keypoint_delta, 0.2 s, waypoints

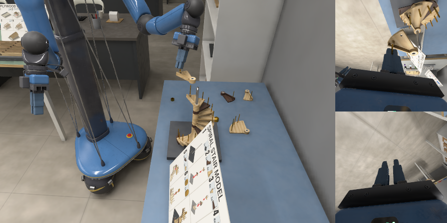R -453 485 602, -8 87 -49, 73 -28 -62, 16. L 41 442 828, -26 86 -43, 86 0 -51, 3. Base. Camera 1544, -1 64 77, 100 2 0

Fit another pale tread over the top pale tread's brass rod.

R500500500 L503500497496501503504501499 B500500500
